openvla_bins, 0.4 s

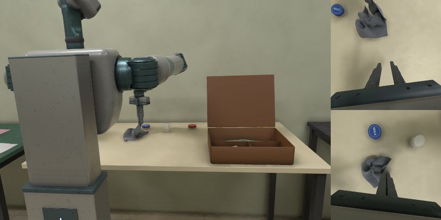R -157 77 1616, 4 97 23, 88 8 -48, 2. L -407 101 1549, 28 94 19, 16 15 -98, 33. Base. Camera 535, -4 -97 -23

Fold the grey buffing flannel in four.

149 122 113 131 180 140 6 128 128 128 128 128 128 65 128 128 128
